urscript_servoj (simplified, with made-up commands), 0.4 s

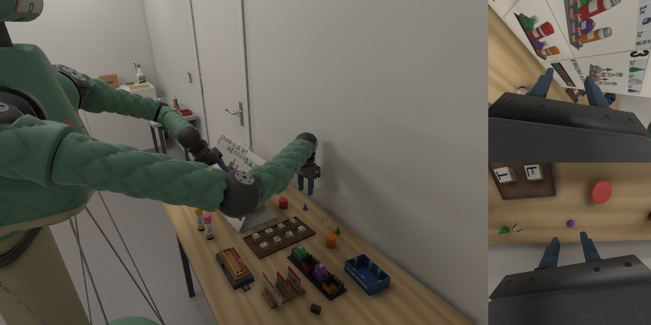R joints 67 7 -79 61 -115 84 -154, 916 102 99, 2 0 -100, -44 90 -1, 40. L joints 47 55 -73 137 -150 83 143, 582 173 182, 50 -7 -86, 77 -41 48, 60. Torso joints 810. Base. Camera 501 -892 756, 15 89 -44, 98 -20 -7
right: servoj([1.1614, 0.1250, -1.3712, 1.0588, -2.0138, 1.4700, -2.6810])
right: rq_move(162)
left: servoj([0.8182, 0.9560, -1.2812, 2.3879, -2.6116, 1.4481, 2.4929])
left: rq_move(116)
set_torso([0.810])
set_base([0.000, 0.000, 0.0000])

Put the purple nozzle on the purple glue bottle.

right: servoj([1.1343, 0.0935, -1.3660, 0.9926, -2.0259, 1.4557, -2.7320])
set_base([0.000, 0.000, -0.0002])
